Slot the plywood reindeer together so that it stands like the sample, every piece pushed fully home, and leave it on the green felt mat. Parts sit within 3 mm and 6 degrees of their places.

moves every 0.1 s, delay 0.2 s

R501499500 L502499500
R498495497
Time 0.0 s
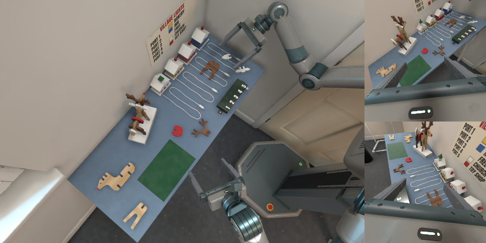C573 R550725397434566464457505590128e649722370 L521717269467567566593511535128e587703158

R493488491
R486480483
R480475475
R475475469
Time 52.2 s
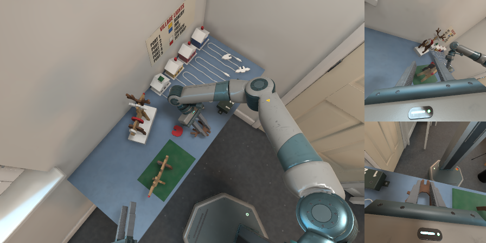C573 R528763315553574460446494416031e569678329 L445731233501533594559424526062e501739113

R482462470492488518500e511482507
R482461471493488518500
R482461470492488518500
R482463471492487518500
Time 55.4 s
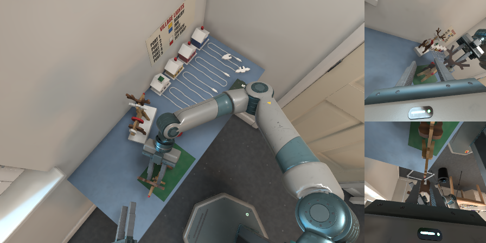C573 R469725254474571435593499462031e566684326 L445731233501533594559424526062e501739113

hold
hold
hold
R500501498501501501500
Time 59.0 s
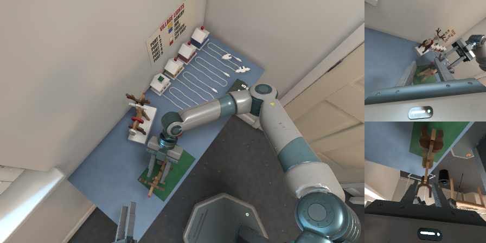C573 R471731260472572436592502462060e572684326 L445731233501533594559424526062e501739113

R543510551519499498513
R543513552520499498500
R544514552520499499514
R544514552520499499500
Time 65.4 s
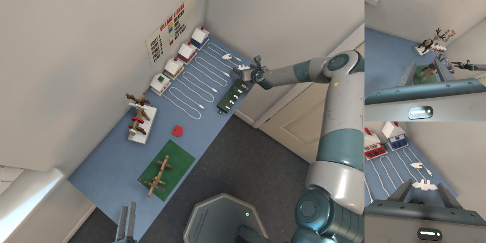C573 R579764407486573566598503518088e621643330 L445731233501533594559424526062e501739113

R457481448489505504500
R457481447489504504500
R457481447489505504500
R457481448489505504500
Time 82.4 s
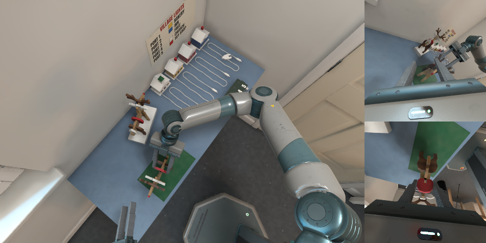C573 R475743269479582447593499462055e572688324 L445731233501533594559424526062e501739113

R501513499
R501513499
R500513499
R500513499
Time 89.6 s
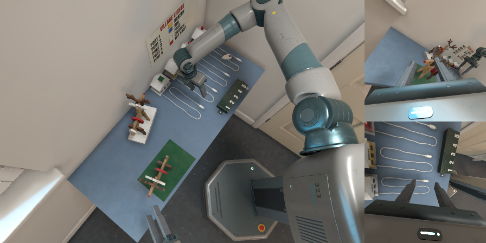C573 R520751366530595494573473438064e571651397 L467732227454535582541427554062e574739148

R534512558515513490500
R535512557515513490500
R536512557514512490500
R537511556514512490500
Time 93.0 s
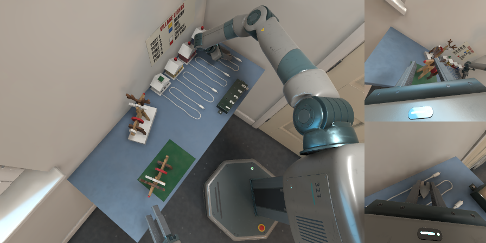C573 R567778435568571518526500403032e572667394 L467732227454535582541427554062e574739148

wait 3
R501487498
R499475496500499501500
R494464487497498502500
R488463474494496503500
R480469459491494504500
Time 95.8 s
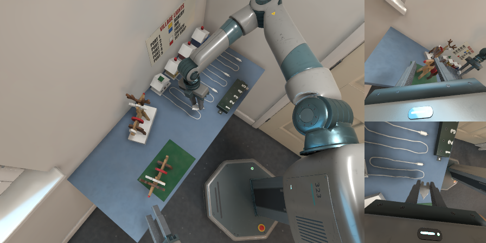C573 R515748341517597482578475443032e571652397 L467732227454535582541427554062e574739148

R465489439484496516500e487517494
R465489439484496517500e488518494
R465489439483497517500
R465488439484497517500
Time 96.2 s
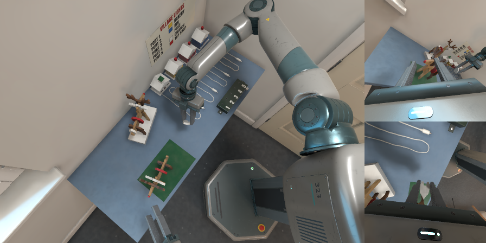C573 R503744321502594466585481452032e567658395 L467732227454535582541427554062e574739148

R465488440484497517500
R466488441484497517500
R468490443484497516500
R472498451486498514500
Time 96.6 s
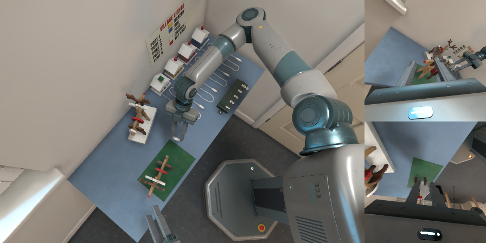C573 R491741300486585449590490458032e562666392 L467732227454535582541427554062e574739148

R478508460489498511500
R486517475493499508500
R493520486
R498515495
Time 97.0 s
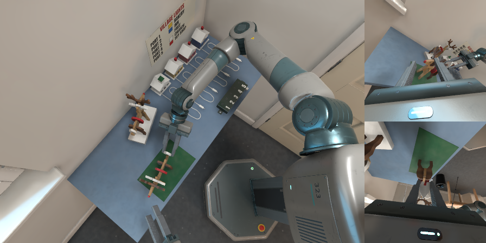C573 R481741284476572435593497462032e558678387 L467732227454535582541427554062e574739148

R500508498
R501502499
hold
hold
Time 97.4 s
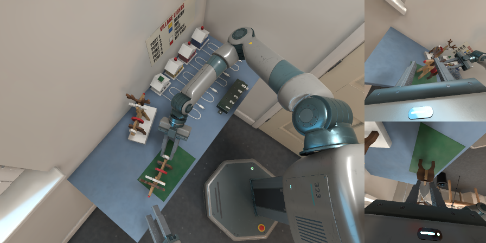C573 R480746282474570434593499462032e558683384 L467732227454535582541427554062e574739148

R501501499500500501500
R501503500
R501507500
R501510500
R501513499
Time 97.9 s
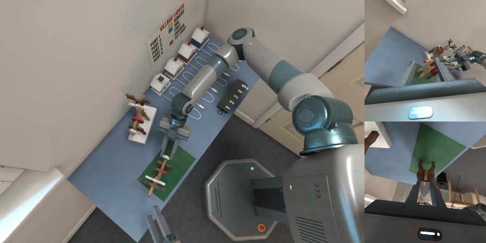C573 R480746282474570434593500462032e558683384 L467732227454535582541427554062e574739148

R501513499
R501513499
R501513499
R501511499501500500500
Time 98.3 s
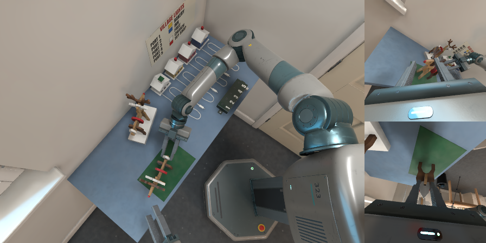C573 R480751282474570434593499462032e559685383 L467732227454535582541427554062e574739148

R501508499
hold
hold
hold
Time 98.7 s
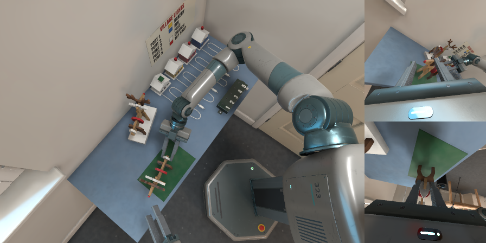C573 R480755282474571434593500463032e559687382 L467732227454535582541427554062e574739148

R501501500500500500516
hold
R501500499
hold
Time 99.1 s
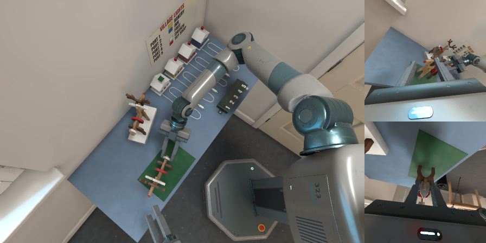C573 R480755282474571434593500462048e559687382 L467732227454535582541427554062e574739148

R503493501 L501498494499500501500
R504485506 L501496486497500503500
R507474514 L500494477495500504500
R509465520 L500492471494500505500
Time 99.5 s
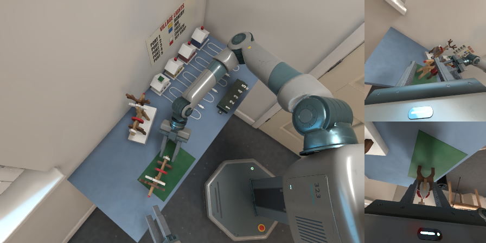C573 R480755283474570434593500462048e559687382 L467731227454535581541427555062e574739148

R511462528500499501500 L500492470494500505500
R512464534500498502500 L500493473494500504500
R511470538500497503500 L501495480496500503500
R509479538500496504500
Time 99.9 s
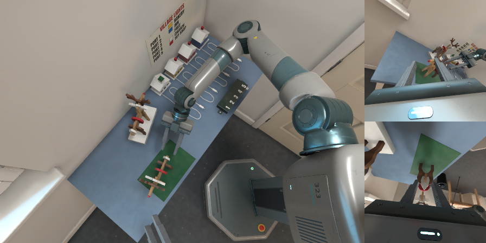C573 R483744290473571434593500463048e562678388 L467729217452538579545434560062e574737141

R507486534500496504500 L501498496
R506491529500497503500
R504494521500498502500
hold
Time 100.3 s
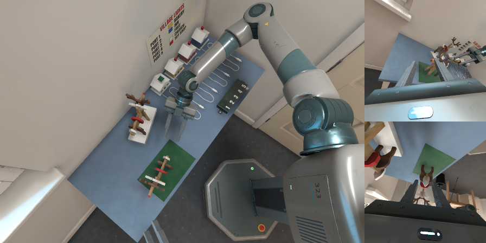C573 R486737303473569433594504466048e569664394 L467728214451540578546436562062e574736137

R502498503
hold
hold
hold
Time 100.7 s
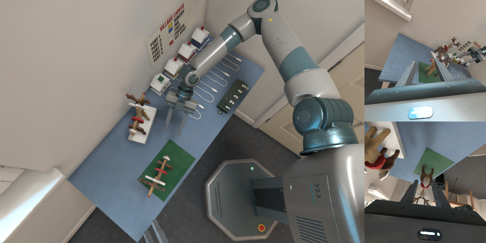C573 R486736307473569433595506468048e571659396 L467728214451540578546436561062e574736137

hold
hold
hold
hold
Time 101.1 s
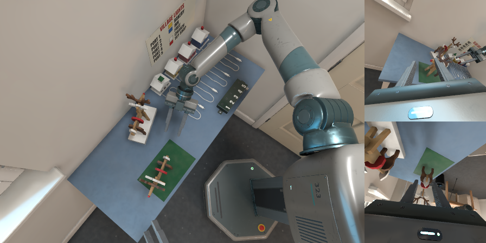C573 R486736307473569433594505468048e571659396 L467728214451540578546436561062e574736137

hold
hold
hold
hold
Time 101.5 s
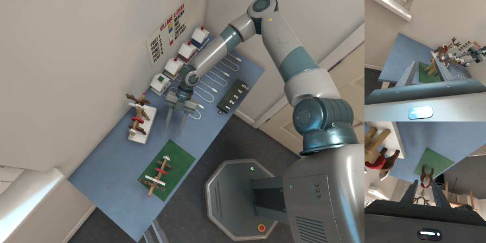C573 R486736307473569433594505468048e571659396 L467728214451540578546436561062e574736137

done
